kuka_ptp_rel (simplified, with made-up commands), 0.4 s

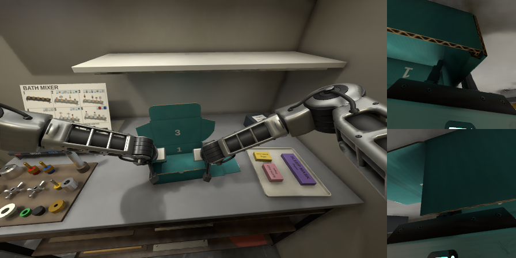R joints 92 26 -127 104 -144 57 -74, 513 -114 824, 61 0 -79, 0 100 0, 2. L joints 96 23 -127 100 -125 52 -84, 506 102 827, 46 0 -89, 0 100 -1, 41. Torso joints 407. Base. Head -8 38. Camera 125 -12 1292, 78 -11 -62, -14 -99 0

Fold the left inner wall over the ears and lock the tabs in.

R: PTP_REL {A1 0.37, A2 -0.50, A3 -1.01, A4 -0.18, A5 -0.21, A6 -0.56, A7 0.99}
R: GRIP(0.2)
L: PTP_REL {A1 -1.03, A2 2.92, A3 2.21, A4 1.36, A5 -1.22, A6 3.48, A7 -1.86}
L: GRIP(40.2)
SET_torso({t1 2.3})
